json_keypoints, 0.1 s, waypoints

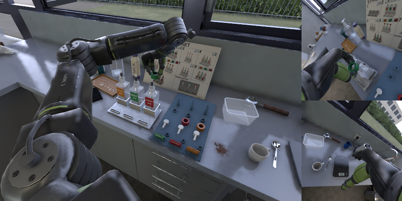R 585 -108 371, 0 0 -100, 100 0 0, 96, tips 15 -12 123, 21 106 124, 4 106 125, -13 107 122, -28 104 102. L 469 468 247, 0 0 -100, -7 -100 0, 28, tips 15 -26 124, 23 -70 125, 5 -70 125, -10 -42 56, -22 -42 51. Base. Head 48 41. Camera 81 64 580, 50 56 -66, 74 -67 0
{"right": {"points": [585.4, -107.8, 491.3, 527.0, -108.0, 371.5, 643.0, -107.9, 371.1], "thumb": [15.0, -12.0, 123.1], "index": [21.1, 105.6, 124.2], "middle": [4.0, 106.3, 125.3], "ring": [-12.5, 106.7, 121.6], "little": [-28.1, 104.4, 102.2]}, "left": {"points": [469.0, 467.5, 367.5, 467.5, 443.4, 247.5, 470.9, 491.6, 247.5], "thumb": [15.0, -26.4, 123.9], "index": [23.4, -69.9, 125.1], "middle": [5.1, -69.6, 124.8], "ring": [-9.8, -42.4, 56.0], "little": [-22.0, -42.0, 51.2]}, "base": [0.0, 0.0, 0.000], "head": [0.840, 0.712]}

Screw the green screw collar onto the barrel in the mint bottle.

{"right": {"points": [584.8, -107.4, 491.8, 526.5, -107.5, 371.9, 642.5, -107.5, 371.7]}, "left": {"points": [434.9, 550.7, 373.4, 437.1, 534.6, 253.3, 432.7, 568.1, 253.5], "thumb": [17.0, -53.4, 113.9], "index": [21.5, -54.9, 121.1], "middle": [5.2, -54.7, 119.6], "ring": [-9.9, -42.8, 55.9], "little": [-21.7, -42.0, 51.1]}, "base": [-0.3, -0.1, -0.001], "head": [0.825, 0.714]}
